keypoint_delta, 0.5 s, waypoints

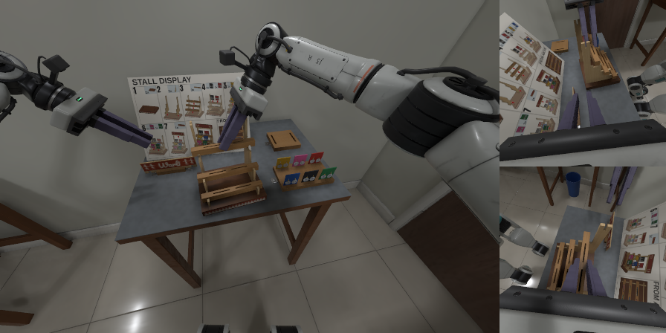R -75 282 389, -48 86 -15, -30 0 96, 17. L -297 276 395, 69 70 15, 21 0 -98, 20. Base. Head 1 44. Camera 1248, 0 69 72, 100 0 0

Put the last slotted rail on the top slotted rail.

R498508500496500517506499484 L500500500
